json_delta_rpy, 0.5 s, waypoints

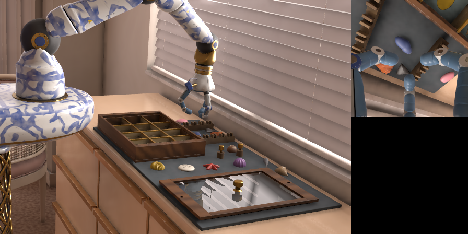R 603 16 82, -5 2 -100, -4 100 3, 37, tips 0 -27 132, 23 13 132, -22 13 132. Base. Camera -344 -1636 614, 45 85 -27, 89 -44 7

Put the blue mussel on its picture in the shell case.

{"arm": {"position": {"x": 7.9, "y": -9.6, "z": -4.3}, "rotation": {"roll": -1.3, "pitch": -2.8, "yaw": 9.8}, "thumb": {"thumb_x": 0.0, "thumb_y": -0.3, "thumb_z": 0.0}, "index": {"index_x": 0.2, "index_y": 0.0, "index_z": 0.5}, "middle": {"middle_x": -0.4, "middle_y": 0.2, "middle_z": 0.4}}}
